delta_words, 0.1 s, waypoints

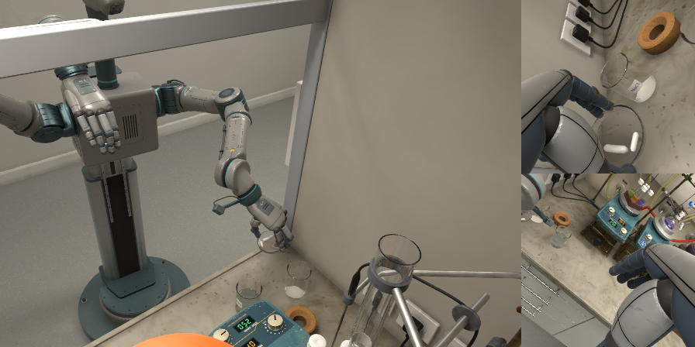R -313 496 782, 0 100 0, 71 0 -71, 93, tips 15 -10 122, 21 103 119, 4 105 123, -13 105 119, -28 101 98. L 95 786 775, 17 97 15, -84 6 53, 66, tips 15 -7 122, 24 -87 123, 6 -88 123, -8 -28 65, -17 -31 57. Camera 1784, 5 59 81, 100 -8 0

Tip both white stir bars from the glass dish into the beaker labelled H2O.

R right 0 L left 16 up 13 near 9 tipaway 4 cw 14 tipright 3 close 14t500488499i500504500m500508499r500500499l500500501
